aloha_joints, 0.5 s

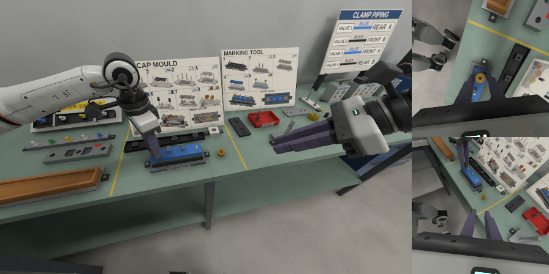R joints 79 80 -63 127 -69 64 -18, 409 -188 158, 29 60 -74, 90 -44 0, 25. L joints 88 43 -79 105 -89 100 -165, 447 188 68, 0 0 -100, 73 68 0, 37. Torso joints 335. Base. Head 2 44. Camera 152 3 428, 72 3 -70, 4 -100 0
[1.542, 0.755, -1.382, 1.831, -1.548, 1.739, -2.882, 0.29, 1.381, 1.397, -1.103, 2.213, -1.211, 1.110, -0.318, 0.20, 0.335, 0.000, 0.000, 0.000, 0.035, 0.769]

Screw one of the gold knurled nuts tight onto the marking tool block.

[1.537, 0.754, -1.375, 1.831, -1.551, 1.743, -2.174, 0.29, 1.381, 1.397, -1.103, 2.213, -1.211, 1.110, -0.318, 0.20, 0.335, 0.000, 0.000, 0.000, 0.034, 0.769]
